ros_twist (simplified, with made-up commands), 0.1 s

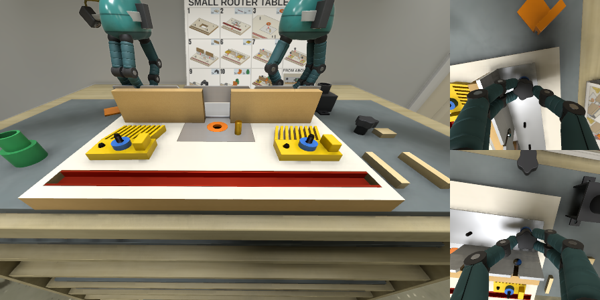R 528 -139 83, 1 0 -100, 18 -98 1, 22, tips 0 -20 144, 12 19 146, -12 20 146. L 531 169 83, 0 1 -100, 97 -22 0, 22, tips 0 20 145, 12 -19 146, -12 -19 146. Base. Head 0 38. Camera 190 0 179, 79 0 -62, 0 -100 0

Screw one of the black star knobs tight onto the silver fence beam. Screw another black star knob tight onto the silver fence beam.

right_twist: {linear: {x: 0.000, y: 0.000, z: 0.000}, angular: {x: 0.04, y: -0.01, z: -2.10}}
right_gripper: {position: 0.007}
right_thumb: {thumb_x: 0.000, thumb_y: 0.000, thumb_z: 0.000}
right_index: {index_x: 0.000, index_y: 0.000, index_z: 0.000}
right_middle: {middle_x: 0.000, middle_y: 0.000, middle_z: 0.000}
left_twist: {linear: {x: -0.004, y: -0.007, z: -0.001}, angular: {x: 0.02, y: 0.02, z: -2.03}}
left_gripper: {position: 0.007}
left_thumb: {thumb_x: 0.000, thumb_y: 0.000, thumb_z: 0.000}
left_index: {index_x: 0.000, index_y: 0.011, index_z: -0.004}
left_middle: {middle_x: 0.000, middle_y: 0.000, middle_z: 0.000}
cmd_vel: {linear: {x: 0.000, y: 0.000}, angular: {z: 0.00}}
head: {pan: 0.00, tilt: 0.00}
